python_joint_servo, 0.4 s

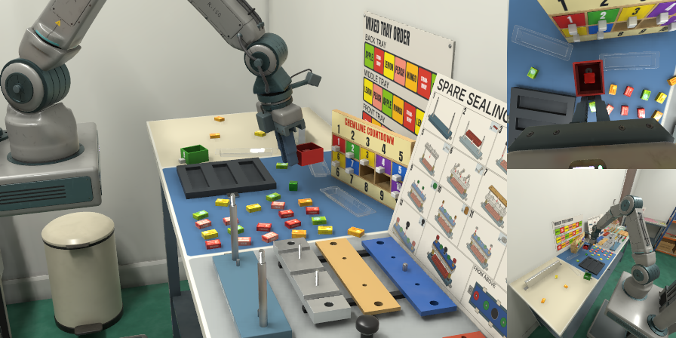R joints 30 33 4 104 10 33 -48, 557 -217 85, 21 4 -98, 24 -97 1, 13. Torso joints 505. Base. Camera 205 -1472 558, 20 91 -36, 97 -22 -3
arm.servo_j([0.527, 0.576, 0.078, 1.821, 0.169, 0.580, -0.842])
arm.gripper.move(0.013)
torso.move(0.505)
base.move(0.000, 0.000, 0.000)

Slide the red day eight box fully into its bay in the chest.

arm.servo_j([0.588, 0.678, 0.081, 1.606, 0.157, 0.700, -0.903])
arm.gripper.move(0.007)
